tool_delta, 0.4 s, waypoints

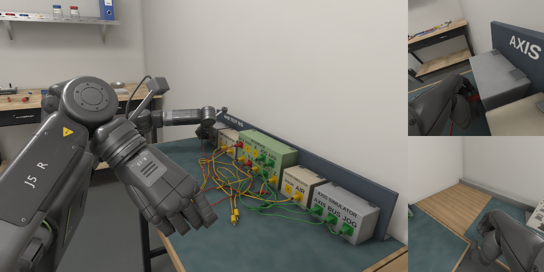R -7 258 335, 36 88 31, 65 0 -76, 13, tips 17 27 106, 17 67 107, 6 43 74, -10 41 66, -22 39 59. L 45 507 1276, 31 93 20, 52 1 -85, 0, tips 13 -37 103, 18 -59 108, 7 -45 63, -10 -43 56, -22 -42 51. Base. Camera 531, 1 35 94, 100 -2 0

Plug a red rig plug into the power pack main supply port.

R502501502500500500499t500500500i500500500m500500500r500500500l500500500 L503503501499500501500t508479487i505524482m500500500r500500500l501500501 B500500499
